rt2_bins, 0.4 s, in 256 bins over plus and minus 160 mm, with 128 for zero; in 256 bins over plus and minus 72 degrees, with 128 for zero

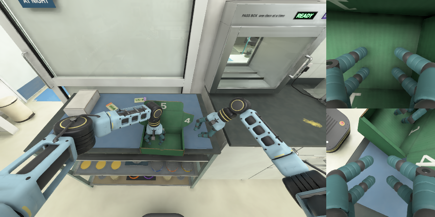R 488 -190 1007, 1 58 -82, 80 49 35, 19, tips 19 -18 131, 19 17 131, -19 17 130, -19 -17 130. L 492 46 906, -15 0 -99, 2 100 0, 40, tips 19 28 131, 19 -28 131, -19 -26 131, -19 27 131. Base. Head 0 45. Camera 130 0 1528, 71 0 -71, 0 -100 0

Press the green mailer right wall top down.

0 155 113 140 151 159 96 251 128 133 127 128 122 126 128 123 126 128 133 126 128 128 128 128 128 128 165 128 128 128 128 128 128 128 127 128 128 128 128 128 128 128 128 128
